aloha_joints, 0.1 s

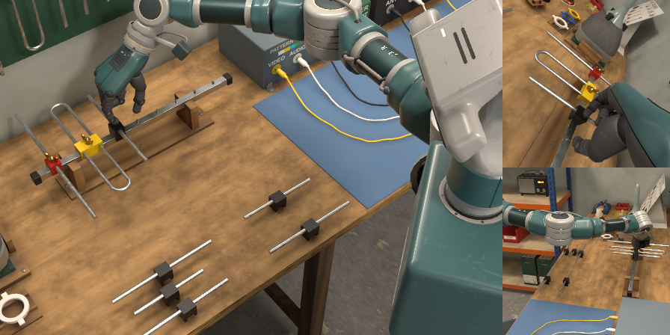R joints 80 48 -85 52 118 -63 -62, 671 -312 107, 2 0 -100, 56 83 1, 20, tips 15 23 124, 15 71 125, 7 44 72, -10 41 63, -21 40 56. Torso joints 619. Base. Camera 144 559 1086, 20 -63 -76, -96 -30 0
[1.399, 0.834, -1.477, 0.899, 2.066, -1.095, -1.084, 0.21, 0.015, 0.023, 0.124, 0.015, 0.071, 0.125, 0.007, 0.044, 0.072, -0.010, 0.041, 0.063, -0.021, 0.040, 0.056, 0.619, 0.000, 0.000, 0.000]

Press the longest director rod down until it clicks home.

[1.369, 0.817, -1.469, 0.867, 2.068, -1.084, -1.111, 0.21, 0.015, 0.023, 0.124, 0.015, 0.071, 0.125, 0.007, 0.044, 0.074, -0.010, 0.041, 0.065, -0.021, 0.039, 0.059, 0.619, 0.000, 0.000, 0.000]
